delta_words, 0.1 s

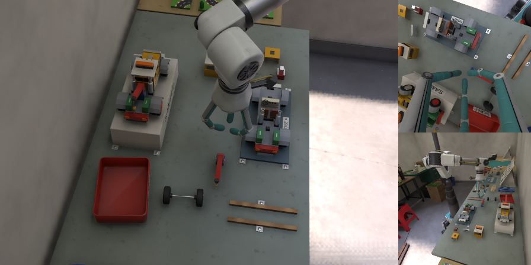R 98 883 709, 4 97 24, -26 24 -94, 16, tips 0 -16 199, 12 7 198, -12 7 198. Camera 1016, 3 79 61, 100 -3 0

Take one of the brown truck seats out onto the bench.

R right 37 up 39 away 41 tipnear 5 cw 7 tipleft 2 open 4t500500501i503501501m497502501
